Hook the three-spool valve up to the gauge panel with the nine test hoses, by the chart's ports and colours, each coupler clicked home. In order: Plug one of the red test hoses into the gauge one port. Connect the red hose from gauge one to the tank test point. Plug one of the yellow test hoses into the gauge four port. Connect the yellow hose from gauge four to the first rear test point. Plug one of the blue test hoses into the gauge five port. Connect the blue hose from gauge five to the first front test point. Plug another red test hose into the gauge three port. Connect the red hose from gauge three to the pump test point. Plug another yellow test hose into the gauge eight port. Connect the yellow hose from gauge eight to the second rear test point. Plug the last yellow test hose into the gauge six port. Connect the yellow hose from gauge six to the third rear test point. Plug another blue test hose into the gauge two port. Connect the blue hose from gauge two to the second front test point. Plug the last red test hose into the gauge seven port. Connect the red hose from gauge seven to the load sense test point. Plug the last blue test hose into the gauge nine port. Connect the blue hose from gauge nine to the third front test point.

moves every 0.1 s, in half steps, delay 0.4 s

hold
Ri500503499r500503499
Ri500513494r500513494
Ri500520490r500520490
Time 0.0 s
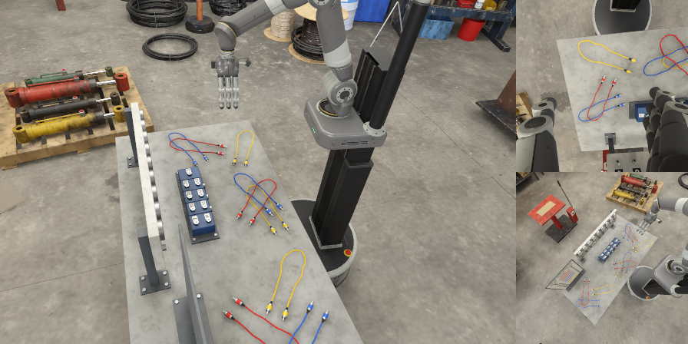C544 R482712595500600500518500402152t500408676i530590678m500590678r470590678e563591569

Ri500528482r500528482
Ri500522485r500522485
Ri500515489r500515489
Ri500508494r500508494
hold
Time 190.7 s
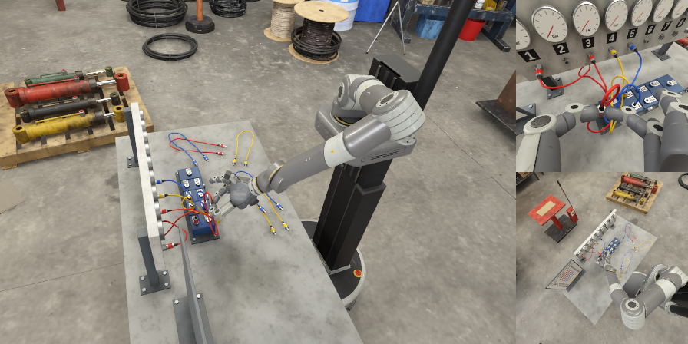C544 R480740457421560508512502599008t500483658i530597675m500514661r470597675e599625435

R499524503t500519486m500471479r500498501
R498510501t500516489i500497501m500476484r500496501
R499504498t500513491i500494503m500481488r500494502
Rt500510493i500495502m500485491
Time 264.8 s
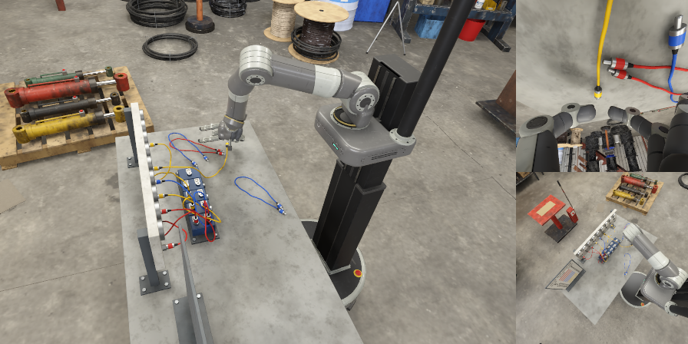C544 R484777593485584552401486494018t500478658i530625657m500520660r470625657e510634508

hold
Rt500503501m500495500
hold
Rm500495500
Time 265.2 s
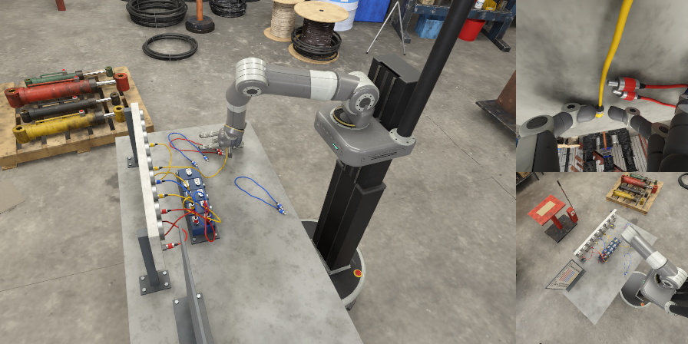C544 R483787593484584552401486492018t500478657i530625657m500520660r470625657e507644508

R497504499t500503502m500495500
Rt500498501m500499499
Rt500504498i500498502m500489493r500497502
Rt500511494i500495505m500479486r500494505
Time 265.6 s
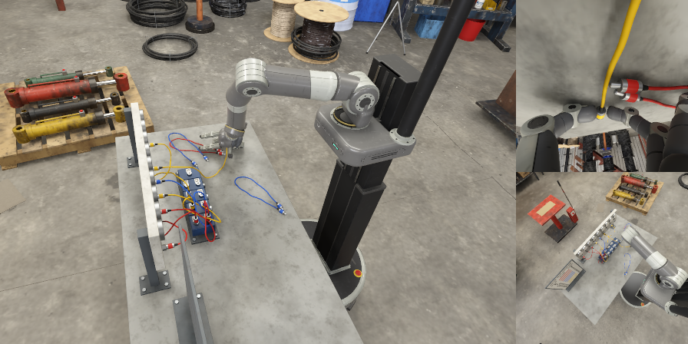C544 R484787593484584552401486492012t500481656i530625657m500516660r470625657e507644509

Rt500517490i500491508m500473481r500493506
R497500499i500491507r500492506
R497492499t500518489i500492506m500472481r500492506
R498484501i500492506m500472482r500492506
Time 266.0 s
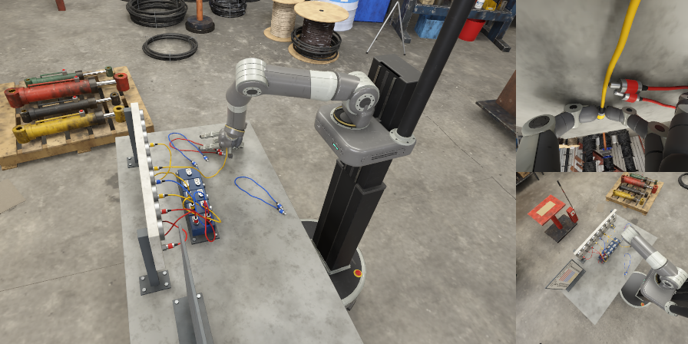C544 R484787593484584552401486492009t500482657i530625657m500514660r470624657e507644509

R501474502t500516491i500492505m500477486r500492505
R503462501t500513492i500492505m500481489r500492505
R500448500t500510494i500492505m500487492r500492505
R500442500t500509494i500492505m500487493r500492505
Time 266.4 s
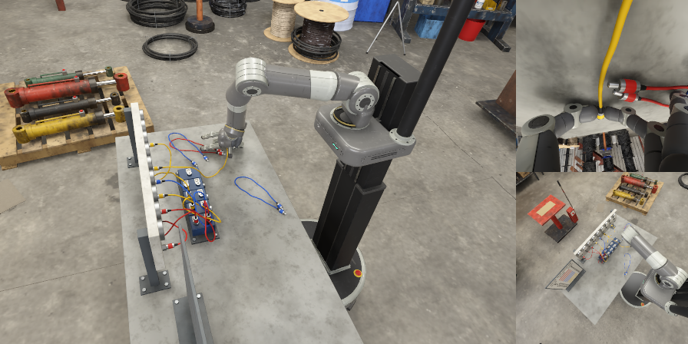C544 R483786593484584552401486492008t500481657i530614665m500513659r470615665e507643509

R499442498t500510494m500486492r500492505
R500452500t500509495i500497501m500487493r500493504
R500466500i500500499r500496502
R500482500i500501499
